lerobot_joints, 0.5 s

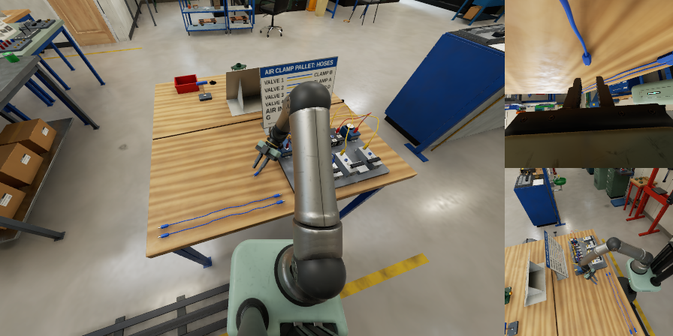R joints -4 51 -4 95 35 78 22, 470 127 54, -56 51 -65, -68 -73 0, 24. Torso joints 593. Base. Head 0 55. Camera 4 150 714, 58 0 -82, 0 -100 0
{"j1.pos": -3.9, "j2.pos": 50.9, "j3.pos": -3.6, "j4.pos": 94.6, "j5.pos": 35.0, "j6.pos": 78.0, "j7.pos": 22.4, "grip.pos": 21, "t1.pos": 593.3, "forward.pos": 0.0, "left.pos": 0.0, "turn_left.pos": 0.0, "pan.pos": 0.1, "tilt.pos": 54.9}

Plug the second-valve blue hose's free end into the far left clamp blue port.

{"j1.pos": -4.3, "j2.pos": 54.7, "j3.pos": -4.4, "j4.pos": 94.0, "j5.pos": 36.6, "j6.pos": 75.3, "j7.pos": 20.0, "grip.pos": 21, "t1.pos": 593.6, "forward.pos": 0.0, "left.pos": 0.1, "turn_left.pos": 0.0, "pan.pos": 0.1, "tilt.pos": 54.9}
